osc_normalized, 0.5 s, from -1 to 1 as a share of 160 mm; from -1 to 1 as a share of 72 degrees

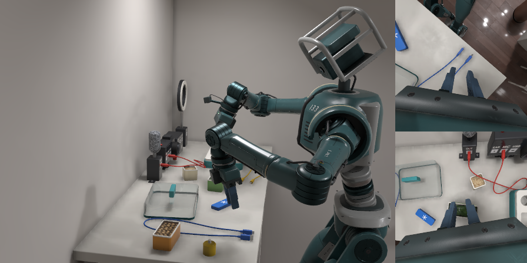R 478 -82 172, 41 11 -90, 25 -97 -1, 22. L 342 343 113, -21 -13 -97, -46 89 -3, 27. Base. Camera 194 1699 666, 18 -95 -25, -98 -19 2

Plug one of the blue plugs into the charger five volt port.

[0.000, 0.000, 0.000, 0.000, 0.000, 0.000, 0.59, -0.103, 0.043, -0.104, 0.016, -0.016, -0.263, 0.51, 0.000, 0.000, 0.000]
